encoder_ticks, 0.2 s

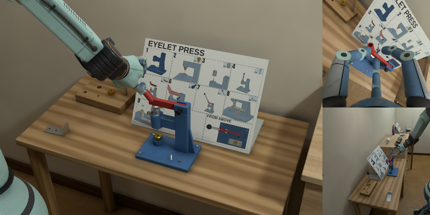R joints 59 6 134 91 44 -50, 350 -288 1062, 75 -3 -66, 7 -99 14, 26, tips 0 -21 146, 18 11 147, -18 11 147. Torso joints 279. Base. Camera -668 -692 1748, 77 26 -59, 29 -96 -4
2716,2120,3574,3078,2551,1476,26,0,-21,146,18,11,147,-18,11,147,279,0,0,2048

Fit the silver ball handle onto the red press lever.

2588,2097,3488,2828,2445,1699,27,0,-20,146,18,11,147,-18,11,147,279,0,0,2048
